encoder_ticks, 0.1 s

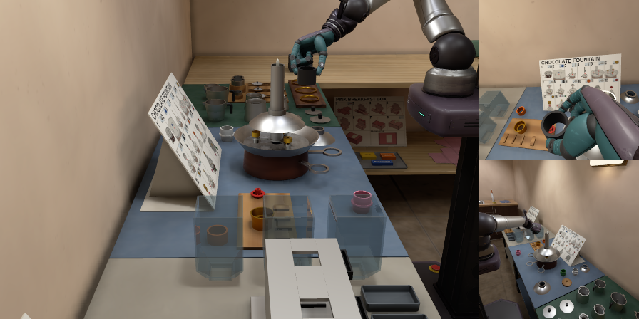R joints 82 54 101 129 95 -24 -85, 480 93 326, 14 69 -71, 98 -20 0, 28, tips 14 16 124, 14 72 125, 6 45 63, -10 43 56, -22 41 51. Torso joints 688. Base. Camera 675 1438 642, -1 -92 -39, -100 2 -1
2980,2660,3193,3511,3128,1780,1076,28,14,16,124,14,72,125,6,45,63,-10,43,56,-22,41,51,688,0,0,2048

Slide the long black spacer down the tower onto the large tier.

3016,2735,3266,3414,3291,1662,874,12,15,38,120,18,51,120,7,45,63,-10,43,56,-21,41,51,688,0,0,2048
